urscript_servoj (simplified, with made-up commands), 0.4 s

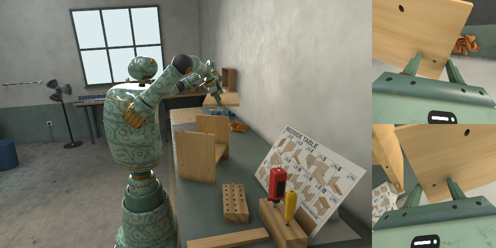R joints 144 0 -119 85 136 -67 104, 527 60 1146, 42 14 -90, 15 96 22, 62. L joints 97 50 -55 75 132 -122 50, 595 337 1147, 29 -31 -90, 32 92 -22, 62. Torso joints 302. Base. Camera 275 -1184 1443, 3 95 -32, 100 -5 -7
right: servoj([2.5154, -0.0005, -2.0840, 1.4876, 2.3779, -1.1642, 1.8193])
right: rq_move(111)
left: servoj([1.6843, 0.8762, -0.9624, 1.3091, 2.2986, -2.1246, 0.8785])
left: rq_move(111)
set_torso([0.302])
set_base([0.000, 0.000, 0.0000])

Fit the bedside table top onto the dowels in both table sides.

right: servoj([2.5111, 0.0031, -2.0729, 1.4908, 2.3574, -1.1271, 1.8175])
right: rq_move(116)
left: servoj([1.6796, 0.8719, -0.9548, 1.3167, 2.3274, -2.1110, 0.8747])
left: rq_move(116)
set_base([-0.004, -0.006, -0.0054])
